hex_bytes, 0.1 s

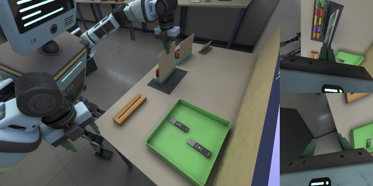R -222 363 170, 0 100 -1, 75 1 66, 70. L 101 351 631, 4 100 1, 79 -2 -61, 2. Base. Camera 582, -10 72 69, 99 13 0

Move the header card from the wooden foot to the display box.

8008008008008008005CA8C47EF80B7DB7FB7FEF89800800800
